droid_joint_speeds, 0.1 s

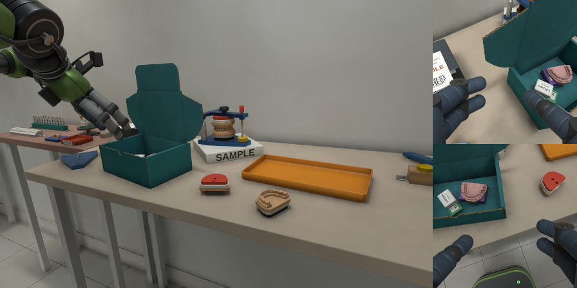R joints -11 -31 123 34 -52 87, 400 -138 171, 56 -11 -82, -19 -98 0, 72, tips 0 -45 145, 12 44 146, -12 44 147. L joints 9 6 85 60 -98 25, 572 124 174, 57 -52 -64, -67 -74 0, 42, tips 0 30 145, 12 -29 146, -12 -29 146. Torso joints 827. Base. Camera 51 -625 287, 80 52 -29, 53 -85 -6

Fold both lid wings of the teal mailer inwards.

[0.03, -0.01, 0.00, 0.03, -0.01, -0.04, 0.43, 0.000, 0.000, 0.000, 0.000, 0.000, 0.000, 0.000, 0.000, 0.000, -0.01, -0.01, 0.01, 0.00, 0.01, 0.01, 0.67, 0.000, 0.000, 0.000, 0.000, 0.000, 0.000, 0.000, 0.000, 0.000, 0.000, -0.004, 0.013, -0.02]
